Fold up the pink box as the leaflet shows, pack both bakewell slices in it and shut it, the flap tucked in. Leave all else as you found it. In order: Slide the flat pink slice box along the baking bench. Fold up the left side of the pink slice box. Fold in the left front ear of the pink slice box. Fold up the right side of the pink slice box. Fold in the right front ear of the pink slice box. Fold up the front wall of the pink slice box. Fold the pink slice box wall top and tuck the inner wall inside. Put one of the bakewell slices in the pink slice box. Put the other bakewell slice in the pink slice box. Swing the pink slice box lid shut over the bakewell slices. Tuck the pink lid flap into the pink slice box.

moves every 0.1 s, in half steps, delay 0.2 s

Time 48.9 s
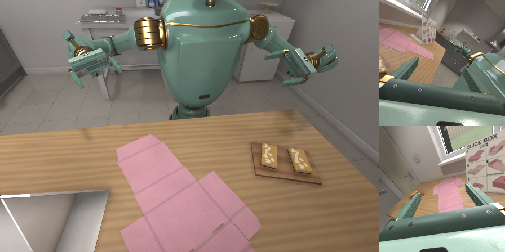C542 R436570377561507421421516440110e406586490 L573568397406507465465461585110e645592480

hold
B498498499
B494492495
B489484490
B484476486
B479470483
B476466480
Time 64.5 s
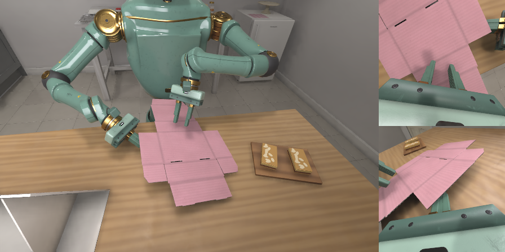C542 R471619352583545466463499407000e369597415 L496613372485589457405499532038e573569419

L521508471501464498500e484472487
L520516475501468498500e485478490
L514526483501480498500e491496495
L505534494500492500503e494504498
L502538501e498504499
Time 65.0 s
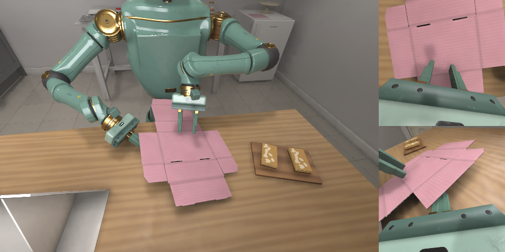C542 R471619352583545466463499407000e369597415 L502615365499590456400500503038e570563416

L502534501e498506499
L500524503
L500514503
hold
hold
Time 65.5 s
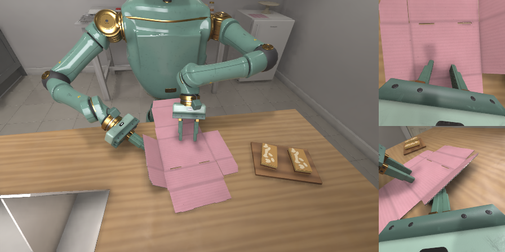C542 R471619352583545467463499407000e369597415 L502622364500590455400500499041e569564416

hold
R508480493504502508500
R516464490507504516500 L500510503
R531462497508498519500 L500510503
R544472509508488519500
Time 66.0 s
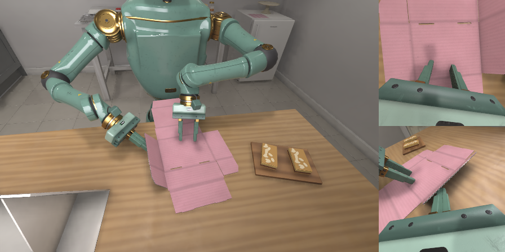C542 R473616351579551467462499408000e371595411 L502622364500589455400500499041e569564416

R553486514507482516500
R554500515507480516500
R550518514505480519500
R543528514505484522500
R527520508504490514500
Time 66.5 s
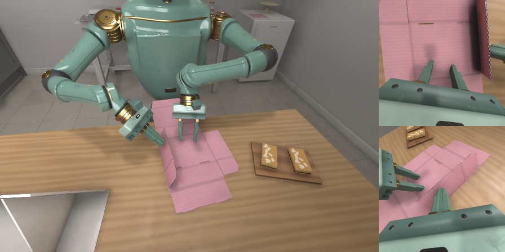C542 R484614353574564480474500403000e380590402 L502622364500589455400500499041e569564416

R512508504502496504500
hold
R503500500500498500500
R487486484504494508500
R469472465503488518500
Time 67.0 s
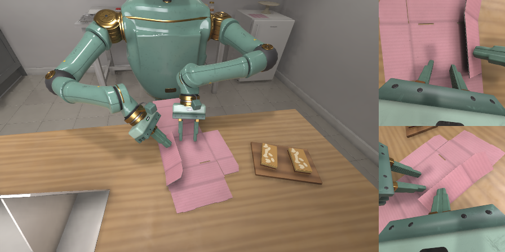C542 R488617354569571486481499402000e387588397 L502622364501589455400500499040e569564416

R459476446504484524500
R459488439504480524500
R470502432502480522500
R479510427501484521500
R493518425500488516500
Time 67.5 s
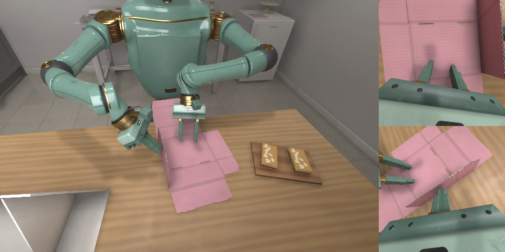C542 R479613341555584498496500400000e395575389 L502622364500589455400500499040e569564416

R503522428500490513500
R511522445498492509500
R513516462498494506500
R513514467499496504500
R515514468499496504500
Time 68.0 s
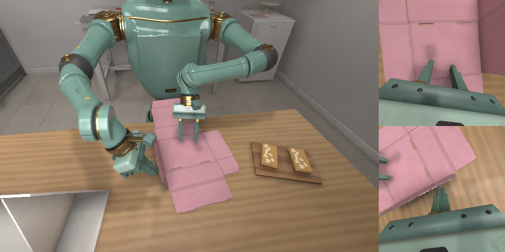C542 R480618325546589503505500400000e413569385 L502622364500589455400500499040e569564416

R524512483e608480515
R537506502499498502500e582486517
R545504511e548494513
R550504512e530500511
R549500516499502502500e507504503
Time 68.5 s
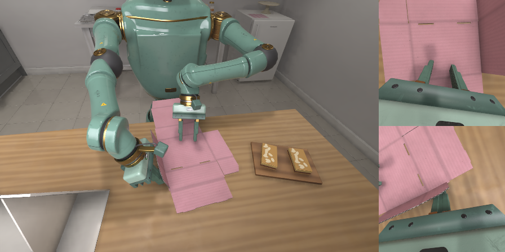C542 R487620322544590504509500400000e439564387 L502622364500589455400500499040e569564416

R544498525499500504500e480510497
R532498531498500512500
R523502539498500522500
R513498541499500527500
R505498545498500532500
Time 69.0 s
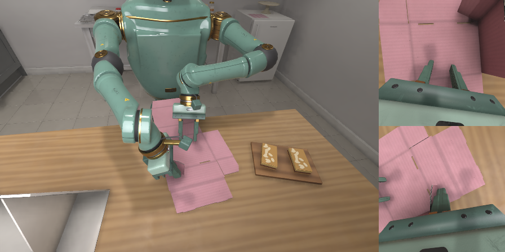C542 R497620329536593502508499400000e436565387 L502622364500589455400500499040e569564416

R497500549499500530500
R485500547498500524500
R484500526500500513500
R502500491501500498500
R515500466503500484500
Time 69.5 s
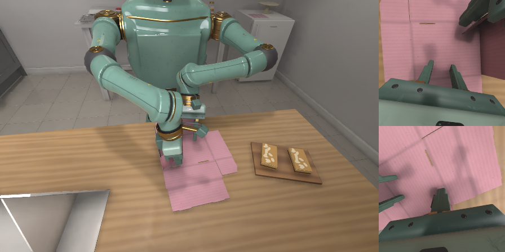C542 R495620340514599501508499400000e432562386 L502622364500590456400500500040e569564416

R511500455502500476500
R501500454501500473500
R493500454501500473500
R490474461502500476500 L507492501499502502495
R489430476501500480500 L519458505495506503500
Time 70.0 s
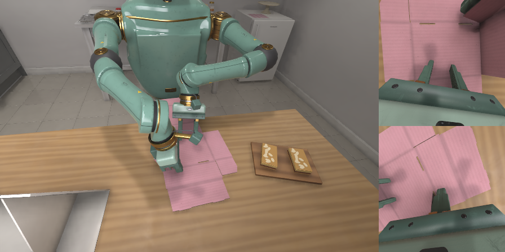C542 R497620330531595502508500400000e437564387 L502622364500590456400500500040e569564416

R487408500500502484500 L527444508489512504497
R486420530500502487500 L531460512483514505500
R484442549500502490500 L533486513481518505494
R484468574501500493500 L538496513479520507500
R484486600501502496500 L542498515478522508494
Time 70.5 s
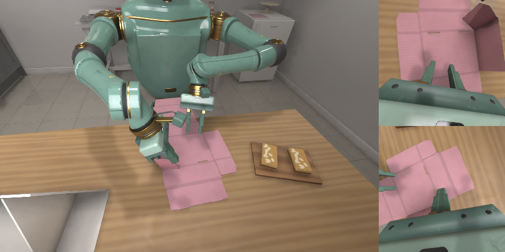C542 R494602331546589502507499400000e421560384 L509614366492584447401497510026e581562423

R481496613501502496500 L542498518475524508500
R483498614504502495500e419534517 L542498518475524508494
R484498613504502495500 L543498517475522508500
R484500613503502497500 L543496517475524508495
R486510614501500496500 L543496519475524508500
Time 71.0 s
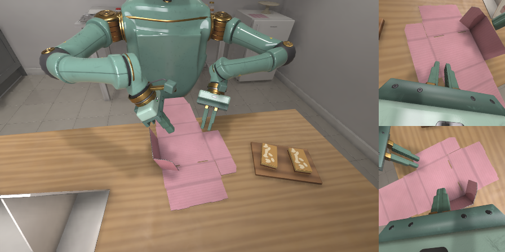C542 R489599356550587501505499400000e400565386 L519614370476572435405495530014e595567437

R491520613 L543498519475524508500
R496532610503500497500 L543500519475524508500
R499542607 L542504521475522508492
R502546607 L543524527479518507500
R502544607501500498500 L540544530485514506500e512522566
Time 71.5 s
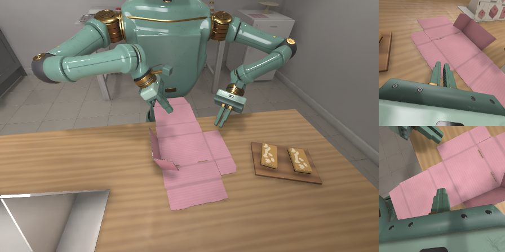C542 R487604385553585501504499400000e388572391 L531614375456554428414498551000e608570460

R503542602501500496500 L527536521492508504500e505522542
R500538592 L508514509496504502500
R498528563
R499514533 L498500499
L500500500
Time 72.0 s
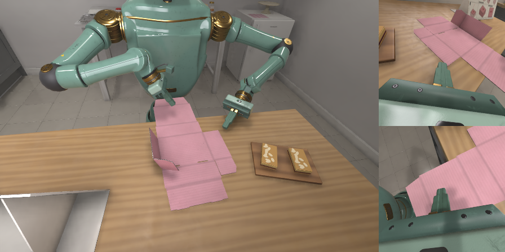C542 R486615412555584502504499400000e387582395 L538620380448545428419500558000e611574473

hold
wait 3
R500500500
L499498502
hold
hold
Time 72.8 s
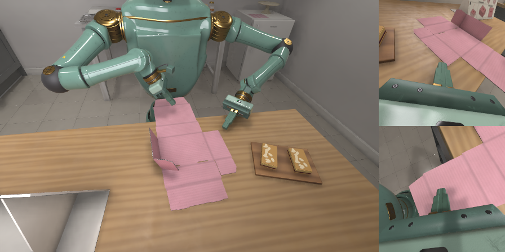C542 R487616413555584502504500400000e388583395 L538620380448545428419500558000e611574473

R506520502500504500500 L500500500500504500500
R513540503500506500500 L503500500500508500500
R511548499 L504498498
R505546494500502500500
R503546487
R502542481 L496500499
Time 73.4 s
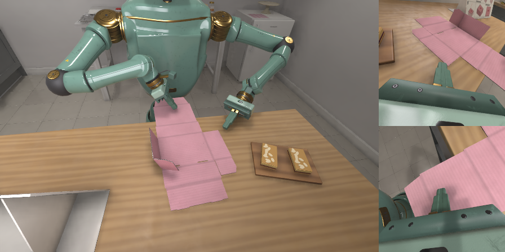C542 R489624413555584501502500400000e389588396 L538620380445545429421500561000e611571472

R501526486 L484500485
L471500469
L463498460
L464498458
L464498458
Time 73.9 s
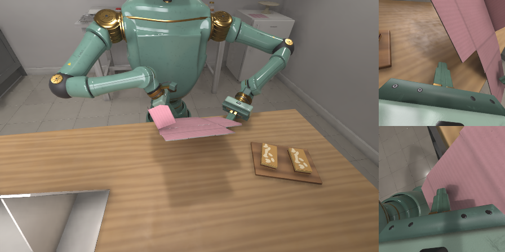C542 R489631410555584501501500400000e388591398 L534620375445545430421500561000e609575465

R499496502 L466498462
R498482509 L478498477
R497466516
R498452519
R498448509500502500514
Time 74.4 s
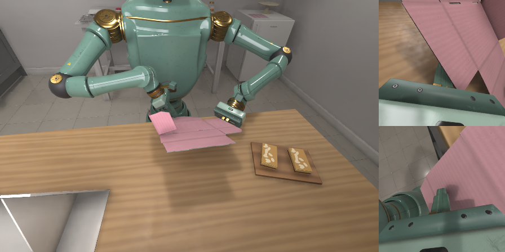C542 R489628411555584501501500400000e388590397 L526620366445545430421500561000e604578457

R503450484500510503508
R507458459500520503514
R510468439502530504500
R512478425501536506514
R513482420501536506500
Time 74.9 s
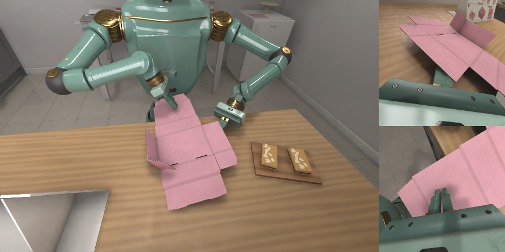C542 R490617407553585495491500400014e392583393 L526620366445545429421500561000e605578457

R513482420501536506507
R511482422501538506500
R509486425501538506504
R504492437502538504500
R500496449500538503500
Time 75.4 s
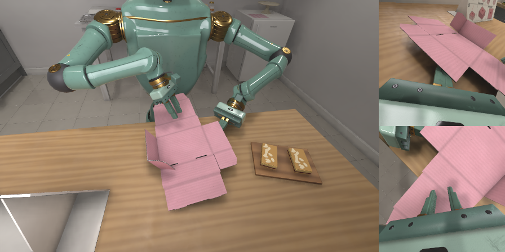C542 R493612386544588480458500409033e399578389 L526620366445545429421500561000e605578457

R497500456500538503500e519484492
R497500459500538503505e517474491
R497500462502538501500e516468490
R496502461502536501500e517468491
R494508462500534503500e517472491
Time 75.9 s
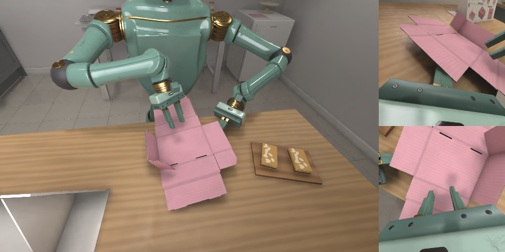C542 R493612373532589468430500429038e404572387 L526620366445545429421500561000e604578457

R497514469499530502500e518478494
R498526480499520502500e511486496
R499532492500508500503e506494499
R498536499500502500500e502508501
R499534502e500516503
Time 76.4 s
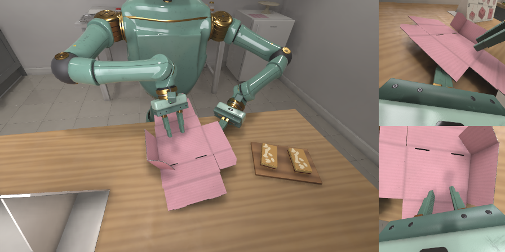C542 R493616365522590462414499448038e408568385 L526620366445545429421500561000e605578457

R499526502
R499514502
hold
L500498500
hold
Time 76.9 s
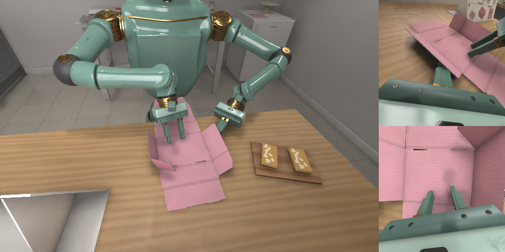C542 R493622364522590462414500449041e408570386 L526620367445545429421500561000e604578457

hold
R499506502 L493482489508498493500
R499510502e501496498 L485466480516496487500
Re501494498 L469462481517504485500
L457472486514514488500e478460444
L449488487514520488500
